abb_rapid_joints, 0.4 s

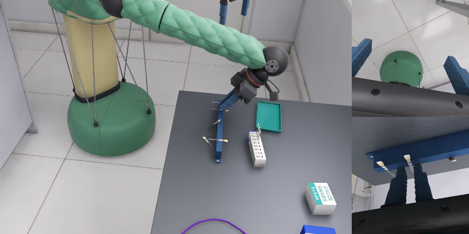R joints 94 12 -114 43 -77 111 -12, 974 -190 57, -44 -37 -82, 64 -77 0, 13. L joints 97 34 -86 101 97 -96 68, 769 69 213, 0 0 -100, 0 -100 0, 110. Torso joints 538. Camera 1541 -962 755, -56 55 -62, 68 73 3
T_ROB_R: MoveAbsJ [94.4,11.7,-113.9,43.4,-77.2,111.4,-11.9], vmax, fine, tool0;
T_ROB_R: g_MoveTo 12.6;
T_ROB_L: MoveAbsJ [97.4,34.0,-86.4,101.3,97.0,-96.2,68.0], vmax, fine, tool0;
T_ROB_L: g_MoveTo 110.0;
Set_torso [538.1];

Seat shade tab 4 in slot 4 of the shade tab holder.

T_ROB_R: MoveAbsJ [94.2,11.6,-113.9,43.2,-77.3,111.2,-12.0], vmax, fine, tool0;
